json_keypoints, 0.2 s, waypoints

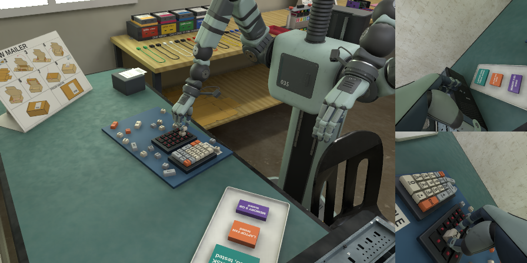R 444 -223 69, -1 -1 -100, 99 11 -1, 8, tips 12 24 105, 13 51 106, 6 37 58, -8 35 51. L 440 281 309, 0 0 -100, -100 0 0, 81, tips 13 10 103, 18 -89 104, 3 -89 105, -11 -90 102. Base. Camera 1069 532 686, -57 -62 -55, -74 67 2
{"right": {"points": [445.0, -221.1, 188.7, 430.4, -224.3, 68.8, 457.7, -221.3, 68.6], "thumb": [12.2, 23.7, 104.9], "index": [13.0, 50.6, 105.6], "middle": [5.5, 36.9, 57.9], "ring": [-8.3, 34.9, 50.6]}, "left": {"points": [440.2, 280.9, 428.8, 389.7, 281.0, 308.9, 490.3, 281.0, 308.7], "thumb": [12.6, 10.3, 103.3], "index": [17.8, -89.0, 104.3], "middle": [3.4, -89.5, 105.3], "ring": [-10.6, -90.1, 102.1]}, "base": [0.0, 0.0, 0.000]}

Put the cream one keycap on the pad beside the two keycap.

{"right": {"points": [448.7, -206.2, 187.5, 438.9, -207.5, 67.5, 458.9, -207.2, 67.6], "thumb": [12.6, 29.9, 103.7], "index": [13.8, 44.8, 104.0], "middle": [5.4, 36.8, 58.5], "ring": [-8.3, 35.0, 50.5]}, "left": {"points": [439.7, 280.5, 429.1, 389.3, 280.7, 309.1, 489.9, 280.7, 309.0]}, "base": [-0.4, -0.5, 0.000]}
